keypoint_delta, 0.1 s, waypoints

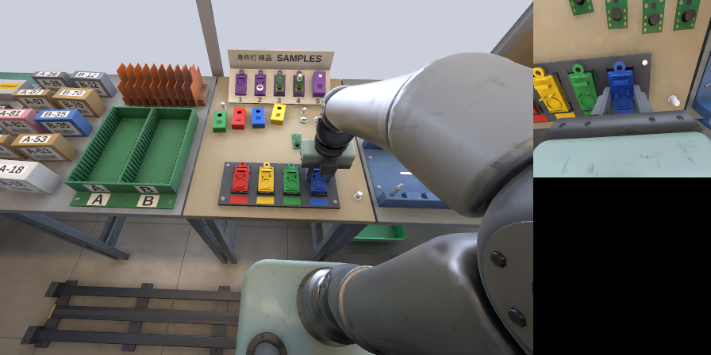R 135 484 312, 0 100 0, 100 0 -3, 39. Camera 513, 0 84 54, 100 0 0

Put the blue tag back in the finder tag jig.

R500509500504500499495500500
